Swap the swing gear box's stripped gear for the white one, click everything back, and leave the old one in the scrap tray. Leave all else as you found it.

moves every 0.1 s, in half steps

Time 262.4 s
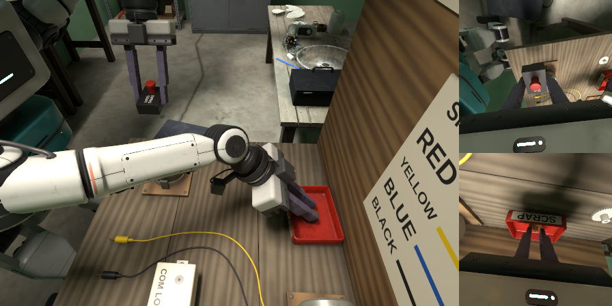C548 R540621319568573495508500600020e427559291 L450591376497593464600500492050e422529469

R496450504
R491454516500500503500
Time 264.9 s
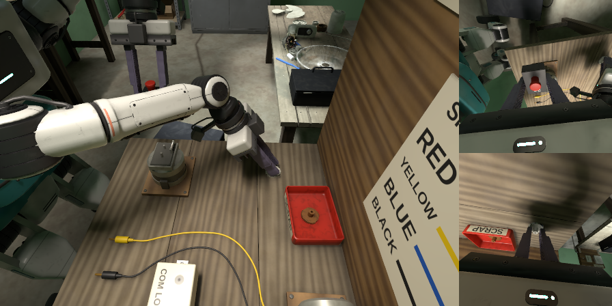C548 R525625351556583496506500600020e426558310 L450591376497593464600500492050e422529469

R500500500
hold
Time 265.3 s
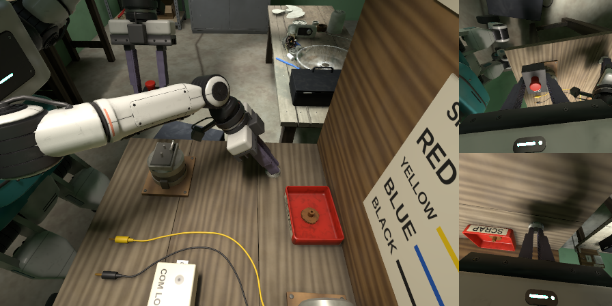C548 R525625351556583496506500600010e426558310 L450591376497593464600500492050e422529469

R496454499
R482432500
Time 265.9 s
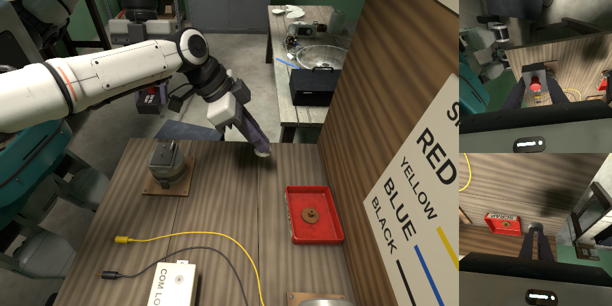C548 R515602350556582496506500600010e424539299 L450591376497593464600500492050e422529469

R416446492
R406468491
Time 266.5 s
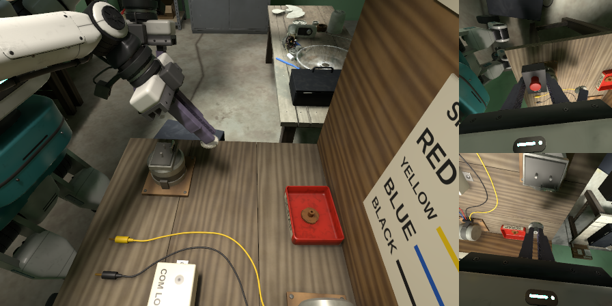C548 R483594347557582497506500600010e416523282 L450591376497593464600500492050e422529469

R399502490
R406504491e475472480
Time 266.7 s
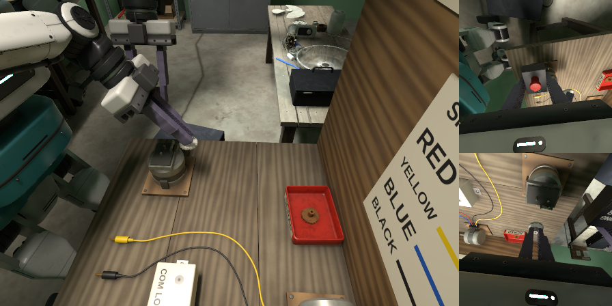C548 R472594346556582497506500600010e413520279 L450591376497593464600500492050e422529469

R416506492
R440514495
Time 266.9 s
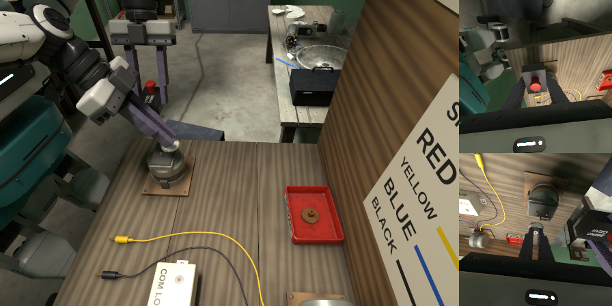C548 R463594345556582497506500600010e410517277 L450591376497593464600500492050e422529469

R466522496
R487518499
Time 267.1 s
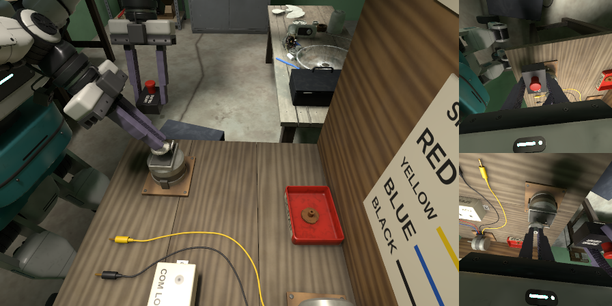C548 R459596345556583496507500600010e410517277 L450591376497593464600500492050e422529469

R496508502
hold
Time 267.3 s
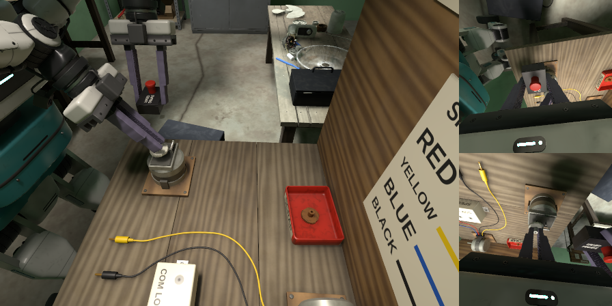C548 R458597345556583496507500600010e410517277 L450591376497593464600500492050e422529469

hold
R500506500
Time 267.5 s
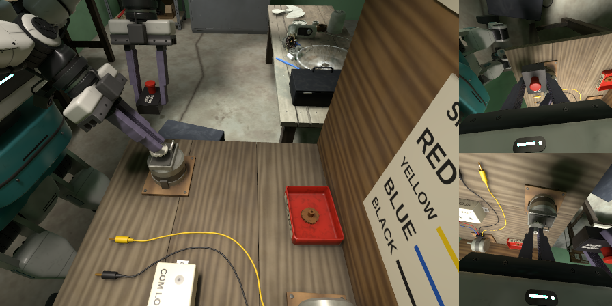C548 R458597345556583496507500600010e410517277 L450591376497593464600500492050e422529469

R500512500
R500516500
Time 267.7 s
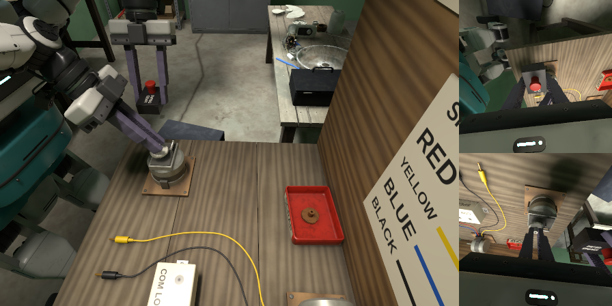C548 R458599345556583496507500600010e411518277 L450591376497593464600500492050e422529469

R500516500
hold
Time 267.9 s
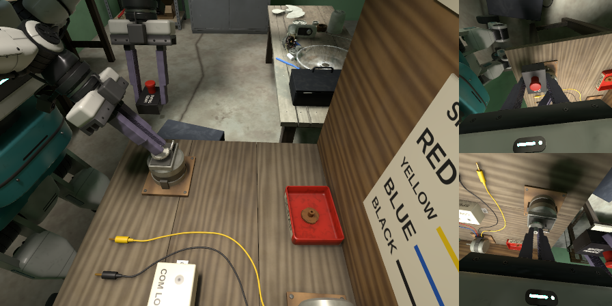C548 R459600345556583496507500600010e411518278 L450591376497593464600500492050e422529469

hold
hold
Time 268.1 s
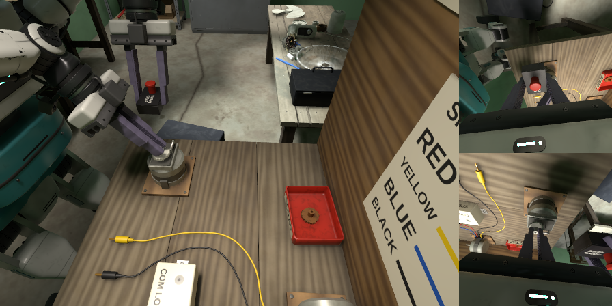C548 R459601345556583496507500600010e411519278 L450591376497593464600500492050e422529469

hold
R499508501
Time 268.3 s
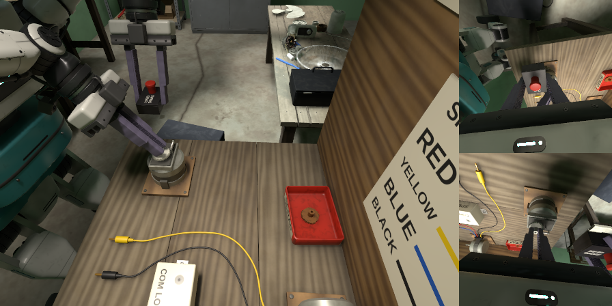C548 R459601345556583496507500600010e411519278 L450591376497593464600500492050e422529469

R500516500500500500510
hold
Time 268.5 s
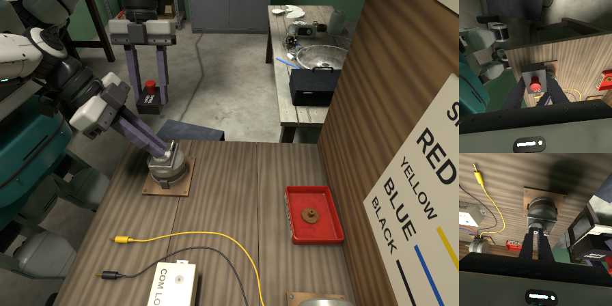C548 R459602345556582496507500600010e412519278 L450591376497593464600500492050e422529469

hold
hold
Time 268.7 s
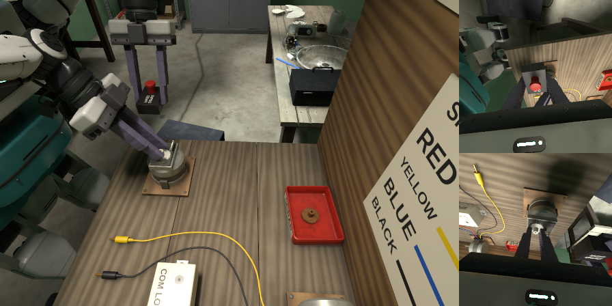C548 R459603345556583496507500600020e412520278 L450591376497593464600500492050e422529469

R500502500
hold
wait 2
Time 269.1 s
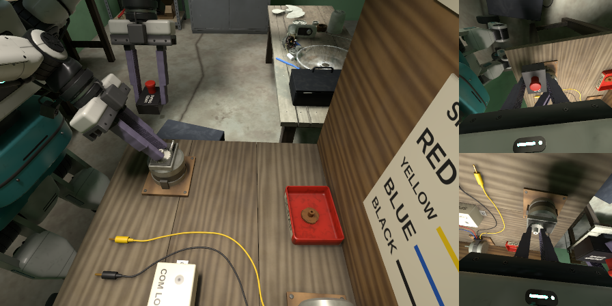C548 R459603345556583496507500600020e412520278 L450591376497593464600500492050e422529469

R500480500
R499458499
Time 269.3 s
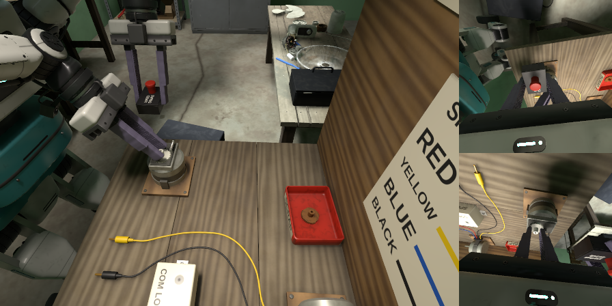C548 R458601345556583496507500600020e412519278 L450591376497593464600500492050e422529469

R494446492
R486446482500500500535
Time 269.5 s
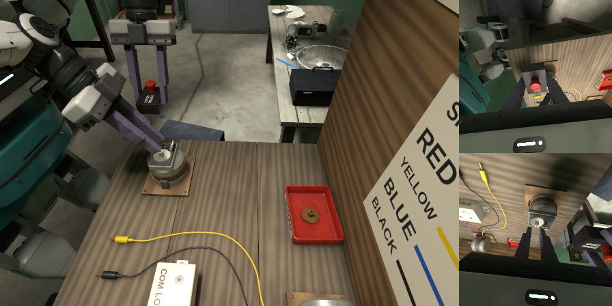C548 R458596345556583496507500600020e409517276 L450591376497593464600500492050e422529469

R470456465
R457466449e457478446 L501500496
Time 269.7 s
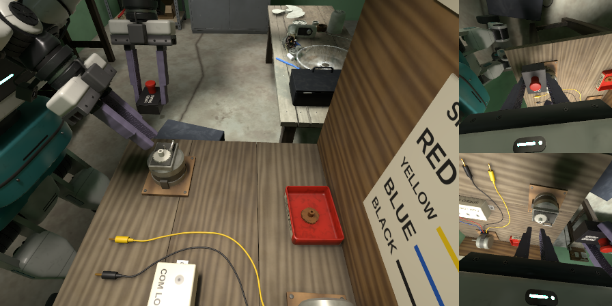C548 R455590341556583497506500600028e406515272 L450591376497593464600500492050e422529469

R450468439e448480438 L507500477
R447468437 L514500454
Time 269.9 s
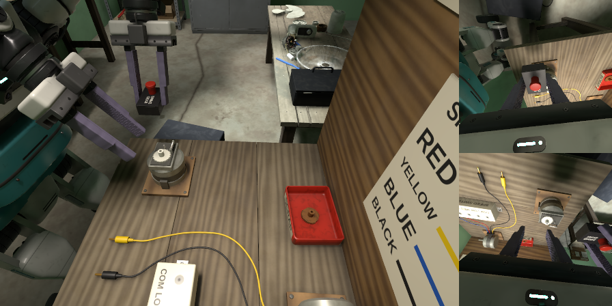C548 R449587335556583497506500600055e400512265 L451591374497593464600500492050e424528467

R456476447 L523500426
R470484465 L527500409
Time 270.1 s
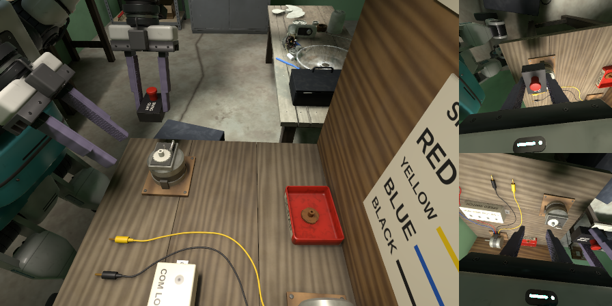C548 R445584330556582497506499600055e395512258 L452591369497593464600500492050e428525460

R485492481 L527500409
L524502419
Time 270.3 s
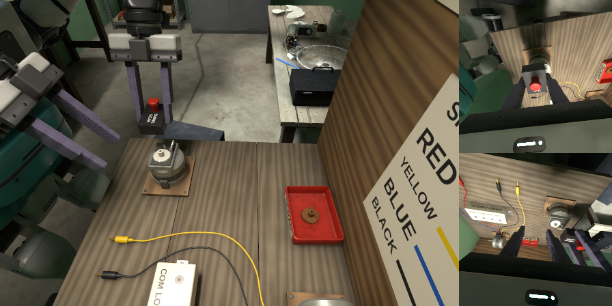C548 R442583326556583497506499600055e393512256 L456591356497594465600501492050e433522450

L516516442e528506450
L509532468e527528479
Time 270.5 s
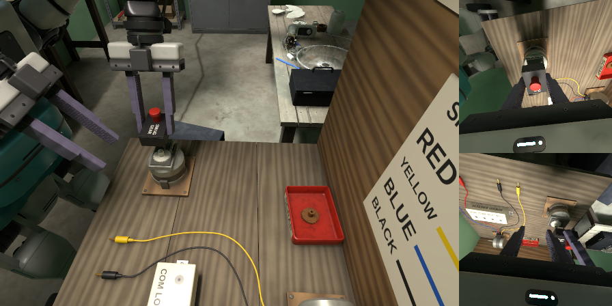C548 R442583326556583497506500600055e392512256 L457593349497594465600500492050e436522444

L505536488e520530496
L501534499
